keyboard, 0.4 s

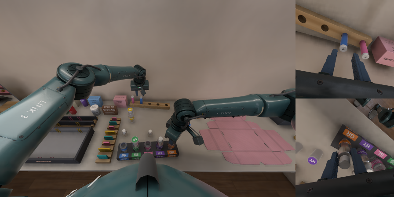R 121 455 223, 0 100 1, -66 1 -75, 28. L -53 439 547, -3 95 30, -100 -1 -7, 33. Base. Head 0 41. Camera 1407, 0 66 75, 100 0 0

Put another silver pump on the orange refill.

R> f5 x8
